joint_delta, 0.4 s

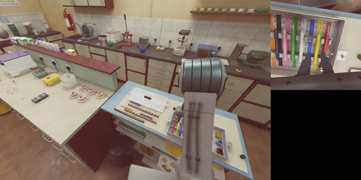R joints -16 29 -31 120 25 37 -27, 480 -74 89, 0 0 -100, 9 100 0, 23. Torso joints 554. Base. Camera 7 165 725, 75 14 -64, 18 -98 0

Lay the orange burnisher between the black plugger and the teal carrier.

R387513549443454528483500 B500500500
